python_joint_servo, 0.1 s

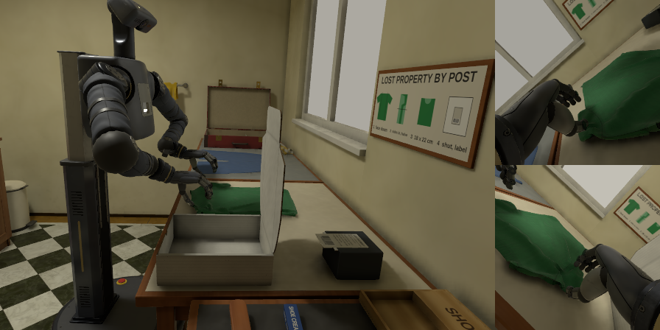R joints 47 57 -115 139 -39 -70 97, 337 -120 60, 39 15 -91, 84 34 42, 45, tips 15 15 124, 21 75 125, 4 75 125, -12 76 122, -28 78 109. L joints 21 60 -96 140 -55 -83 98, 332 175 75, 54 -2 -84, -84 6 -54, 40, tips 15 -19 124, 21 -74 125, 4 -75 125, -12 -76 122, -28 -79 110. Torso joints 690. Base. Camera 495 -1186 442, 0 97 -23, 100 1 5
right.servo_j([0.825, 0.994, -2.004, 2.427, -0.673, -1.230, 1.684])
right.gripper.move(0.045)
right.move_thumb(0.015, 0.015, 0.124)
right.move_index(0.021, 0.075, 0.125)
right.move_middle(0.004, 0.075, 0.125)
right.move_ring(-0.012, 0.076, 0.122)
right.move_little(-0.028, 0.078, 0.109)
left.servo_j([0.363, 1.050, -1.668, 2.438, -0.954, -1.446, 1.716])
left.gripper.move(0.040)
left.move_thumb(0.015, -0.019, 0.124)
left.move_index(0.021, -0.074, 0.125)
left.move_middle(0.004, -0.075, 0.125)
left.move_ring(-0.012, -0.076, 0.122)
left.move_little(-0.028, -0.079, 0.110)
torso.move(0.690)
base.move(0.000, 0.000, 0.000)

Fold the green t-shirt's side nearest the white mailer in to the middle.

right.servo_j([0.991, 1.063, -2.003, 2.439, -0.426, -1.012, 1.571])
right.gripper.move(0.040)
right.move_thumb(0.015, 0.020, 0.124)
right.move_index(0.021, 0.074, 0.125)
right.move_middle(0.004, 0.074, 0.125)
left.servo_j([0.480, 1.066, -1.649, 2.457, -0.803, -1.370, 1.662])
left.gripper.move(0.041)
left.move_thumb(0.014, -0.019, 0.124)
left.move_index(0.021, -0.075, 0.126)
left.move_middle(0.004, -0.074, 0.125)
left.move_ring(-0.012, -0.075, 0.122)
left.move_little(-0.028, -0.078, 0.110)
torso.move(0.689)
